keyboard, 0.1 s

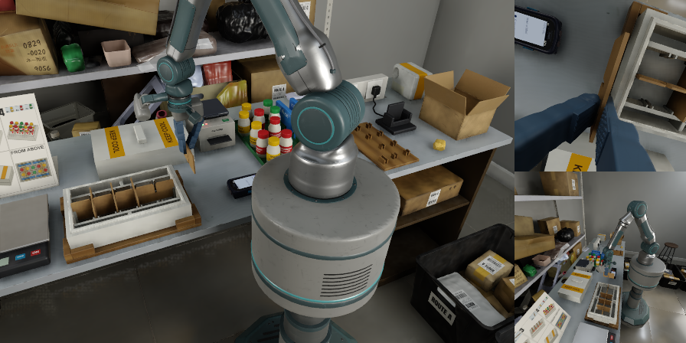R -208 624 991, 0 100 1, -91 0 -41, 3. Base. Camera 790, 1 58 81, 100 -1 0

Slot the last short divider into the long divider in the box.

> a21 s13 x3
